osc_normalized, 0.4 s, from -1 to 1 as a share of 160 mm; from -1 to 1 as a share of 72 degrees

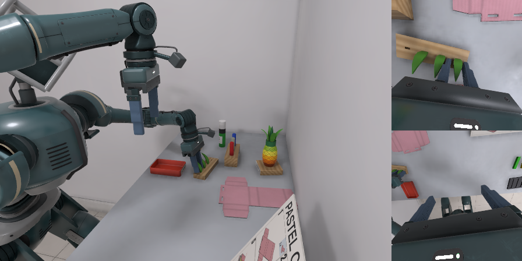R 403 -107 358, 0 0 -100, 0 -100 0, 110. L 477 252 38, 22 -7 -97, -31 -95 0, 28. Base. Camera 577 -639 535, -11 93 -35, 99 11 -3

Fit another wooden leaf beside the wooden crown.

[0.000, 0.000, 0.000, 0.000, 0.000, 0.000, -1.00, 0.000, 0.002, -0.002, 0.001, -0.001, 0.002, 1.00, 0.000, 0.000, 0.000]
